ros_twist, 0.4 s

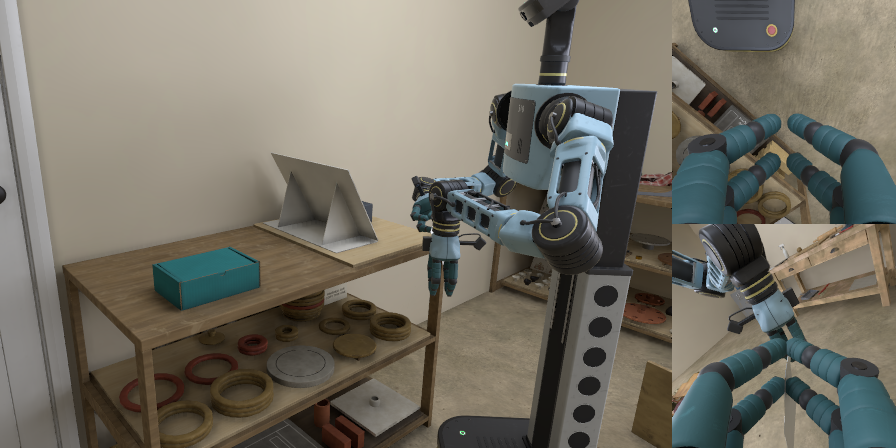R 307 -2 199, 3 99 -15, 88 -10 -47, 0, tips 19 -4 130, 19 9 130, -19 8 131, -19 -5 131. L 303 175 92, 0 0 -100, 0 100 0, 4, tips 19 10 131, 19 -10 131, -19 -10 131, -19 10 131. Base. Camera 507 1278 565, 4 -96 -28, -100 -4 2

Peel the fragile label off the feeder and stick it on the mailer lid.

right_twist: {linear: {x: 0.000, y: 0.001, z: 0.000}, angular: {x: 0.00, y: 0.00, z: 0.00}}
right_gripper: {position: 0.000}
right_thumb: {thumb_x: 0.000, thumb_y: 0.000, thumb_z: 0.000}
right_index: {index_x: 0.000, index_y: 0.000, index_z: 0.000}
right_middle: {middle_x: 0.000, middle_y: 0.000, middle_z: 0.000}
right_ring: {ring_x: 0.000, ring_y: 0.000, ring_z: 0.000}
left_twist: {linear: {x: 0.001, y: 0.001, z: 0.000}, angular: {x: 0.00, y: 0.00, z: 0.00}}
left_gripper: {position: 0.004}
left_thumb: {thumb_x: 0.000, thumb_y: 0.000, thumb_z: 0.000}
left_index: {index_x: 0.000, index_y: 0.000, index_z: 0.000}
left_middle: {middle_x: 0.000, middle_y: 0.000, middle_z: 0.000}
left_ring: {ring_x: 0.000, ring_y: 0.000, ring_z: 0.000}
cmd_vel: {linear: {x: 0.034, y: 0.030}, angular: {z: -0.046}}
